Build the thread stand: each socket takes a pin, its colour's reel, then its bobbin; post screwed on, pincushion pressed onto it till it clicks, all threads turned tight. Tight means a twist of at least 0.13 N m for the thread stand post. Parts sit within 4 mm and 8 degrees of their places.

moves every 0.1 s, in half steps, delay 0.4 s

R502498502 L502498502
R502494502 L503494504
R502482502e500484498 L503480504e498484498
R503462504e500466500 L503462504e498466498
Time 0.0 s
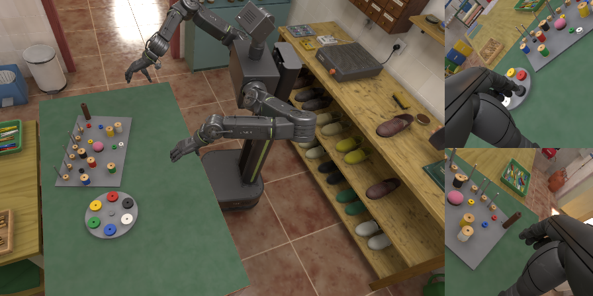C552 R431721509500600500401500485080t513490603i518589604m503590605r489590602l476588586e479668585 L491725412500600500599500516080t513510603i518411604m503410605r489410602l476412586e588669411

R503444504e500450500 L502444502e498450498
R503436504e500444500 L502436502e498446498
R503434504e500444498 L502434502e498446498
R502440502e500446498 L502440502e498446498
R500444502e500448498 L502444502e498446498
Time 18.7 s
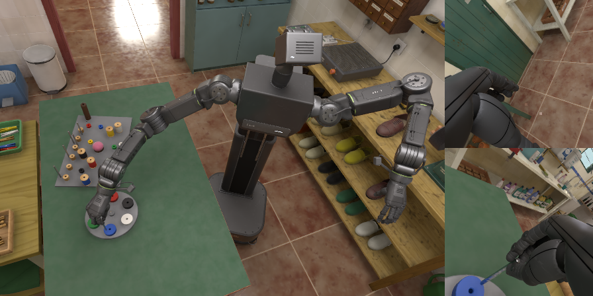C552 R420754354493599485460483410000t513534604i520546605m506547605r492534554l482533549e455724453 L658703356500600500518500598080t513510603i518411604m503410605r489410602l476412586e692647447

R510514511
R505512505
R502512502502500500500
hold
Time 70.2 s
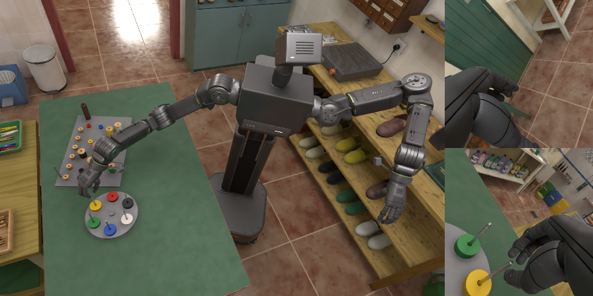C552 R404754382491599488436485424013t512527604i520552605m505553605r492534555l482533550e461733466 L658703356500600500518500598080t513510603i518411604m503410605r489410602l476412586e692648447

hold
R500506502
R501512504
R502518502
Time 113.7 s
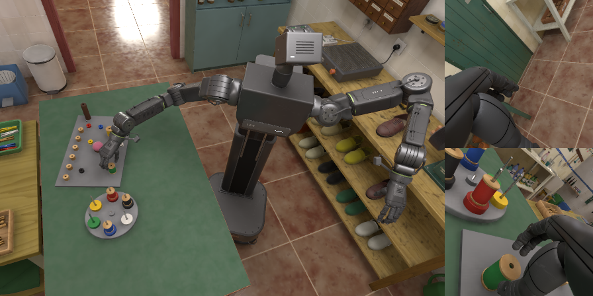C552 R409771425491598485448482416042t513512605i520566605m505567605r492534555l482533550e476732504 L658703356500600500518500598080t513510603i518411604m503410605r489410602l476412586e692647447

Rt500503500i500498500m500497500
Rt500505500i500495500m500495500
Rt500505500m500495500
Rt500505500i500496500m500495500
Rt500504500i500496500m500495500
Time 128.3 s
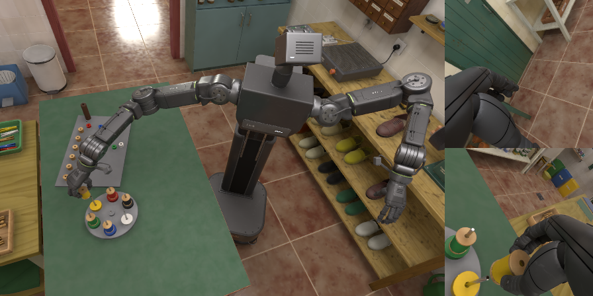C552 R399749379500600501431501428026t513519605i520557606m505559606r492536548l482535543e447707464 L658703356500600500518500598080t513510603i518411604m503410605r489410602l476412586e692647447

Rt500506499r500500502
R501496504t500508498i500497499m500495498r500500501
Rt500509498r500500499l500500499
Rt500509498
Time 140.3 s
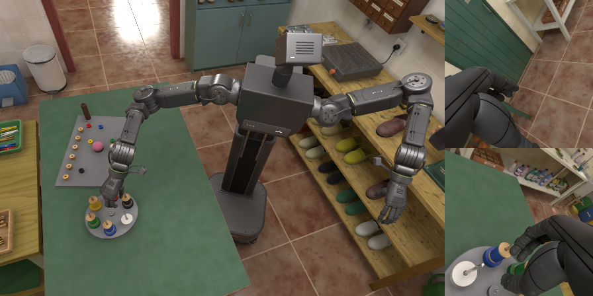C552 R432745369500600501457501410024t513521604i520557605m506557606r492534556l482533550e447709464 L658703356500600500518500598080t513510603i518411604m503410605r489410602l476412586e692647447

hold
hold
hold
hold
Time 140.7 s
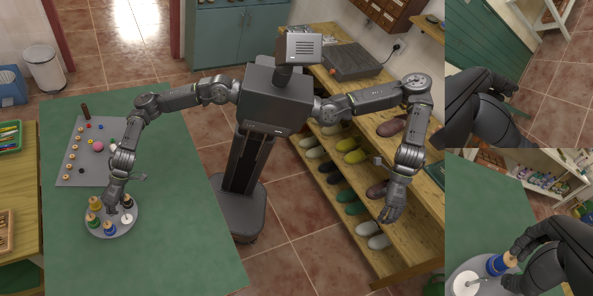C552 R433748365499600500459500409024t513521604i520557605m506557606r492534556l482533550e449712461 L658703356500600500518500598080t513510603i518411604m503410605r489410602l476412586e692647447

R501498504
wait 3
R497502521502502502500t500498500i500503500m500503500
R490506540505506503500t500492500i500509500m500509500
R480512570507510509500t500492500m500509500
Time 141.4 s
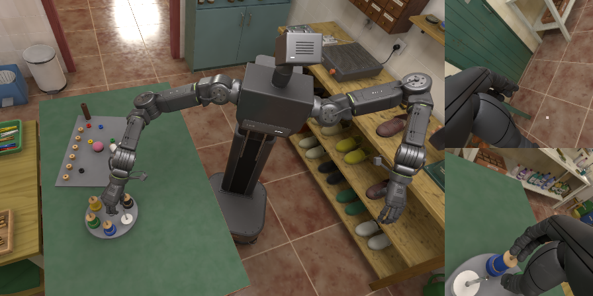C552 R433748365499600500459500409024t513521604i520557605m506557606r492534556l482533550e449712461 L658703356500600500518500598080t513510603i518411604m503410605r489410602l476412586e692648447

R473516591510514513500e484440573
R471520605510516515500i500502500e495462579
R470520613512516514500e514504583
R467522618512518516500t500499500
R461522623515520518500
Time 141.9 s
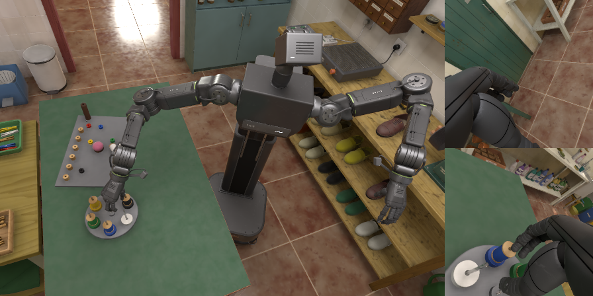C552 R432749369498600502458501409034t513516604i520563606m506563606r492534556l482533550e447708466 L658704356500600500518500598080t513510603i518411604m503410605r489410602l476412586e692648447

R459522625515520518500
R459522625515520518500
R461524625515520518500
R463524623515520518500e547522574
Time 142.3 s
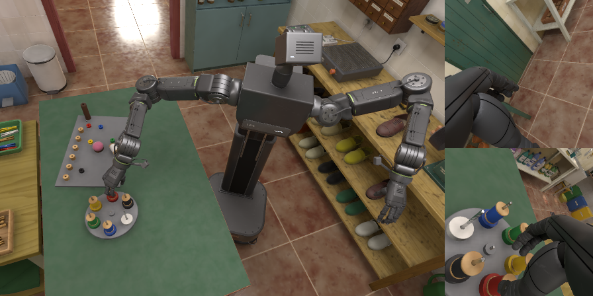C552 R426753389490599509448502414041t513512604i520566605m506567606r492534556l482533550e449707481 L658703356500600500518500598080t513510603i518411604m503410605r489410602l476412586e692647447

R463524623515520518500e550520570
R461524623515520518500e556524565
R461526623514520516500
R463528623514520516500
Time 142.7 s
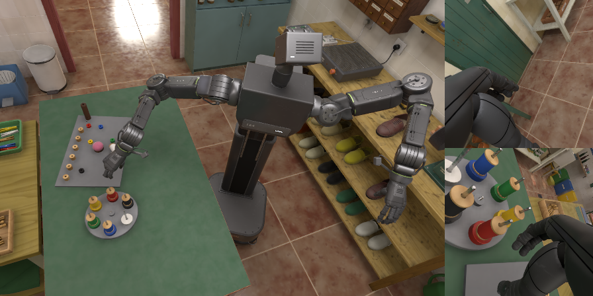C552 R419757410481596518439503421042t513512604i520566605m506567606r492534556l482533550e457715495 L658703356500600500518500598080t513510603i518411604m503410605r489410602l476412586e692647447

R466530614514518516500
R470534599514518516500e549522533
R478536572512514514500e542534514
R486536544510512511500e533536501
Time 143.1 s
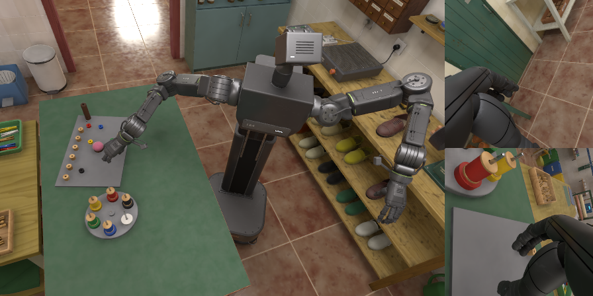C552 R412761432474592528430502429042t513512604i520566605m506567606r492534556l482533550e466718506 L658703356500600500518500598080t513510603i518411604m503410605r489410602l476412586e692647447

R495526521
hold
hold
hold
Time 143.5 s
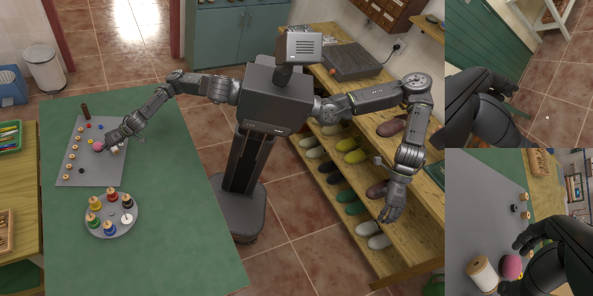C552 R408765448470588537423501436042t513512604i520566605m506567606r492534556l482533550e475722513 L658703356500600500518500598080t513510603i518411604m503410605r489410602l476412586e692647447

hold
hold
hold
R500500498
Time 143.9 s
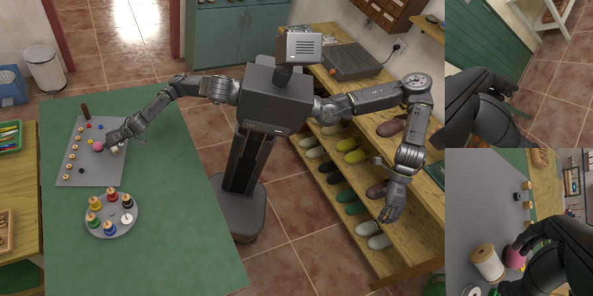C552 R406769452468585541421500439042t513512604i520566605m506567606r492534556l482533550e477725512 L658703356500600500518500598080t513510603i518411604m503410605r489410602l476412586e692647447

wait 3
R500516502
R500534502500502502500
R500546500
R500546500
R500536500
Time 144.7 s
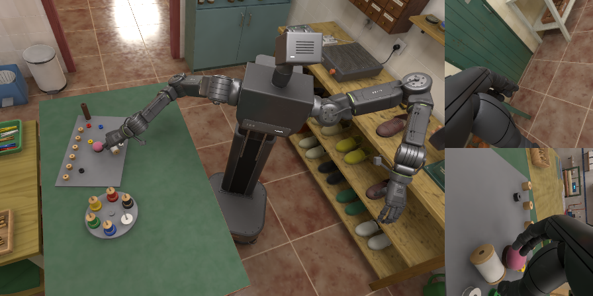C552 R406769452468585541421500439042t513512604i520566605m506567606r492534556l482533550e477725512 L658703356500600500518500598080t513510603i518411604m503410605r489410602l476412586e692647447

R500526502
R500514500
hold
hold
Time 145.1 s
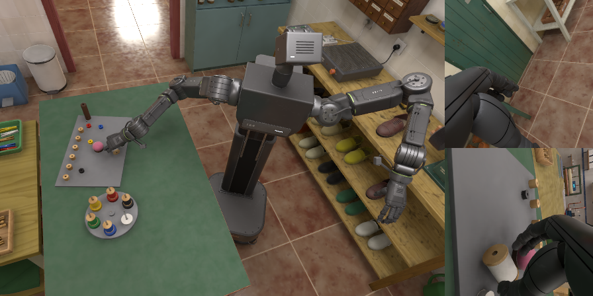C552 R406775452468585542420500440042t513512604i520566605m506567606r492534556l482533550e478728511 L658703356500600500518500598080t513510603i518411604m503410605r489410602l476412586e692647447

hold
Rt500503500i500497500m500497500
Rt500505500i500495500m500494500
Rt500505500i500495500
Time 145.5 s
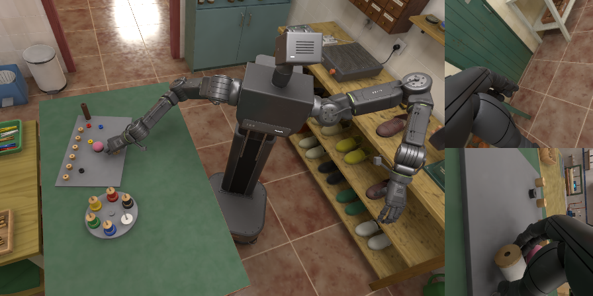C552 R406779452468585542420500440042t513512604i520566605m506567606r492534556l482533550e479729510 L658703356500600500518500598080t513510603i518411604m503410605r489410602l476412586e692647447

R500500502t500504500i500494500m500494500
Rt500504500i500494500m500494500
Rt500501500i500494500m500494500
Rt500503499i500498499m499498499
Rt501510498i499497499m499497498r500500498l500500499
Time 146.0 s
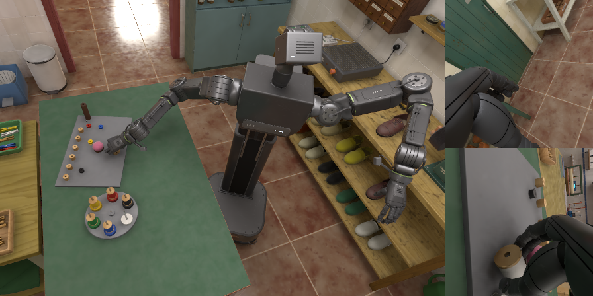C552 R406779452468585542420500439032t513517604i520561606m506561606r492534556l482533550e479729510 L658703356500600500518500598080t513510603i518411604m503410605r489410602l476412586e692647447

Rt501517496i499495498m499495497l501500498
Rm500494498r500500497
Ri499492498m500493498l501500498
Rr500500498l500500498
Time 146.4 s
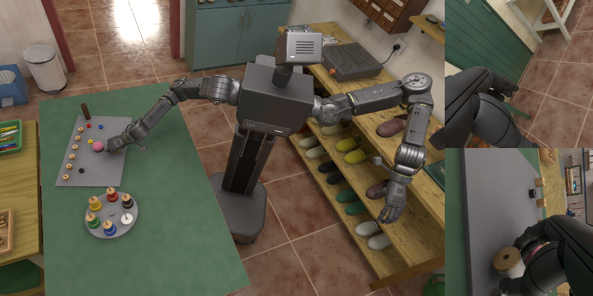C552 R406779452468585542420500439029t513516605i520557606m506558606r492534556l482533550e479729510 L658703356500600500518500598080t513510603i518411604m503410605r489410602l476412586e692647447

Rr500500498l500500498
Rr500500498l500500498
hold
Rr500500498l500501498
R500498500
R500492500
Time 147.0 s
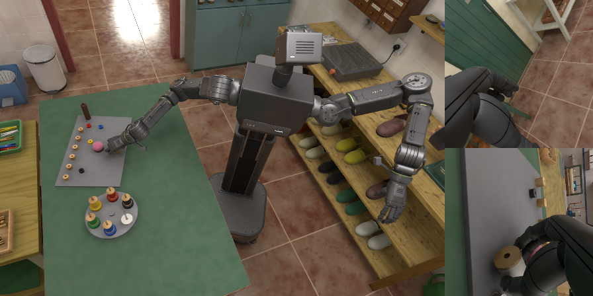C552 R406779452468585542420500440027t513518604i519558605m505558605r492534552l482533546e479729510 L658703356500600500518500598080t513510603i518411604m503410605r489410602l476412586e692647447

R500486500r500501498l500501499
R500482500
R500480500
R500476500
R500470502r499501499
R500464502
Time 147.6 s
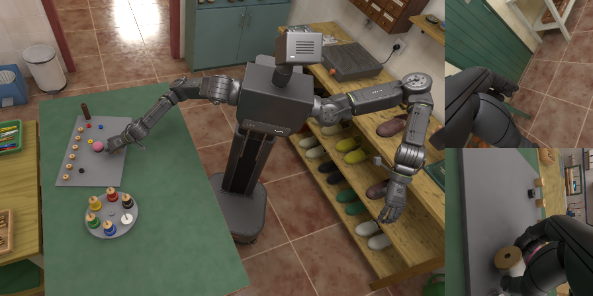C552 R406779452468585542420500440027t513518604i519558605m505558605r492534549l482534544e479729510 L658703356500600500518500598080t513510603i518411604m503410605r489410602l476412586e692647447

R502462502
R500472500
R500484500
Re494492503
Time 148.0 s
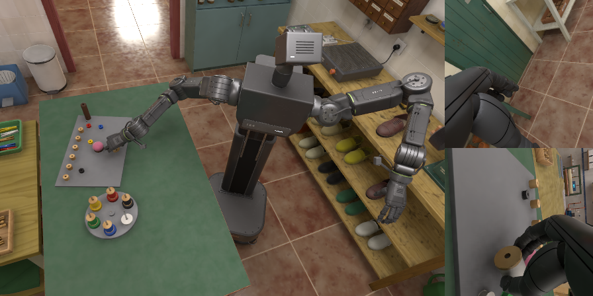C552 R406774452468585542420500440027t513518604i519558605m505558605r492535547l482535543e478727511 L658703356500600500518500598080t513510603i518411604m503410605r489410602l476412586e692647447

R500498500
hold
hold
R501500496489502494500
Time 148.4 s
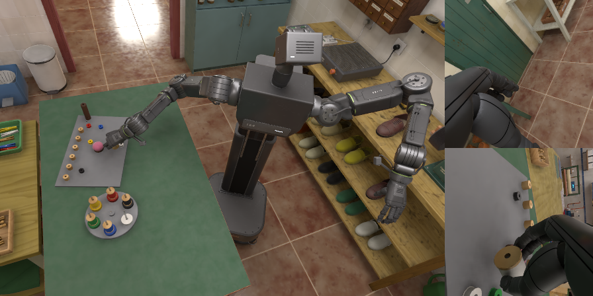C552 R406769452468585542420500439027t513518604i519558605m505558605r491536547l482535543e478726512 L658703356500600500518500598080t513510603i518411604m503410605r489410602l476412586e692647447

R501500492476506489500
R500500486465508485500
R500500484461510483500
R500502484459510482500
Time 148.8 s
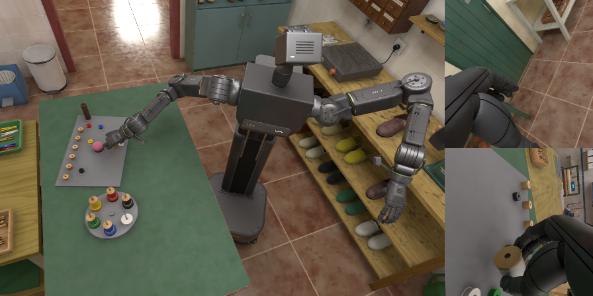C552 R406769452468585542420500439027t513518604i519558605m505558605r491536547l482535543e477725512 L658703356500600500518500598080t513510603i518411604m503410605r489410602l476412586e692647447

R500502484459512482500
R500502484459512482500
R500502484459512482500t500515497r500501500
R500502484459510482500
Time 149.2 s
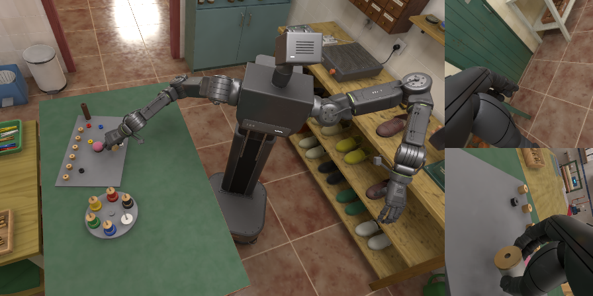C552 R407770449476593528418496443027t513518604i519558605m505558605r491536547l482535543e479727512 L658703356500600500518500598080t513510603i518411604m503410605r489410602l476412586e692647447

R502502484459510484500
R502502484459510484500
R500504484459512482500
R500504484459512482500
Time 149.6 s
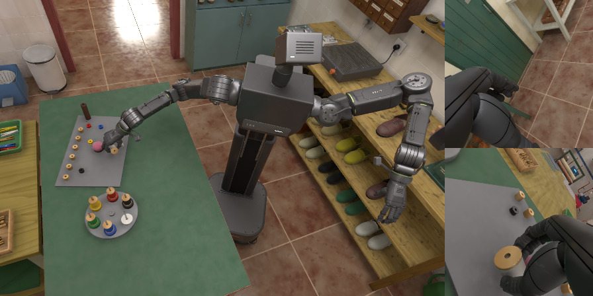C552 R407770446488599505413492450027t513518604i519558605m505558605r491536547l482535543e482730511 L658703356500600500518500598080t513510603i518411604m503410605r489410602l476412586e692647447

R500506486459510482500
R502506486459510482500
R502506484459510482500
R502506484461512481500
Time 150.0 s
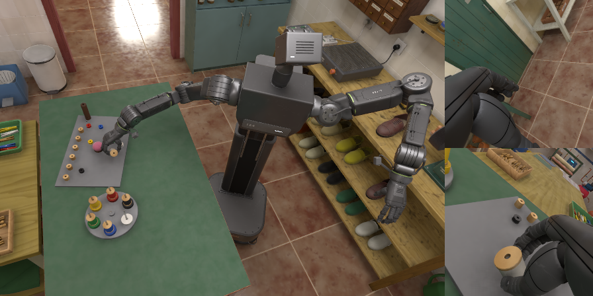C552 R407771442498598481410490458027t512518604i519558605m505558605r491536547l482535543e485734510 L658703356500600500518500598080t513510603i518411604m503410605r489410602l476412586e692647447

R502506484461512481500
R502506484459512482500
R502506484459510482500
R502508484459510482500
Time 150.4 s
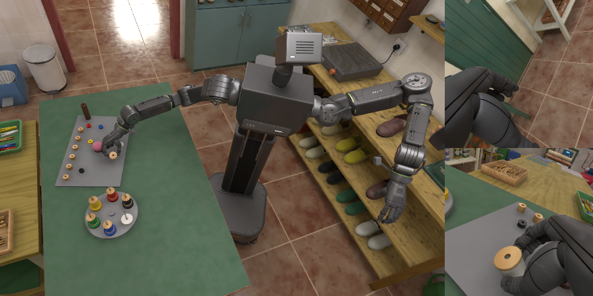C552 R408772439505592461407491465027t512518604i519558605m505558605r491536547l482535543e488737508 L658703356500600500518500598080t513510603i518411604m503410605r489410602l476412586e692647447

R502508484461510483500
R502508484463510483500
R502506486468510486500
R503510492478506491500
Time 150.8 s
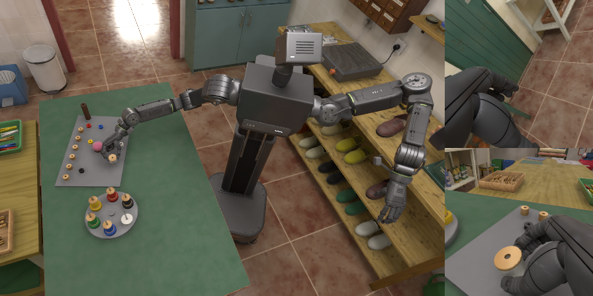C552 R408772435511579439404494474027t512518604i519558605m505558605r491536547l482535543e490741505 L658703356500600500518500598080t513510603i518411604m503410605r489410602l476412586e692647447

R501516496
R500520500
R500520500
R500514502
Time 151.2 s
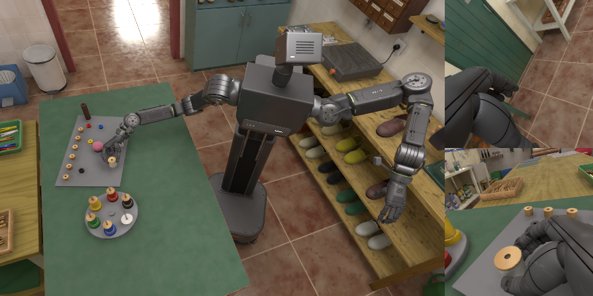C552 R408773431514561422402498480027t512518604i519558605m505558605r491536547l482535543e493745500 L658703356500600500518500598080t513510603i518411604m503410605r489410602l476412586e692647447

hold
hold
hold
R500502500t500507498i500496499m500497499
